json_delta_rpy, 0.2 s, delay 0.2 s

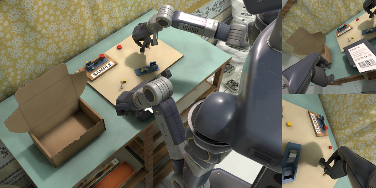R 602 -296 66, 5 -27 -96, 95 31 -4, 3, tips 15 32 125, 16 57 126, 6 44 64, -10 42 58, -22 41 52. L 401 95 145, 0 0 -100, -100 0 0, 10, tips 15 -29 124, 16 -65 126, 6 -43 74, -10 -40 66, -21 -39 60. Base. Camera -3 617 1056, 36 -52 -77, -84 -54 -3

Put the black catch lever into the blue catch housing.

{"right": {"position": {"x": -8.8, "y": 9.1, "z": 2.1}, "rotation": {"roll": -0.9, "pitch": 1.1, "yaw": 14.5}, "grip": 0.00}}
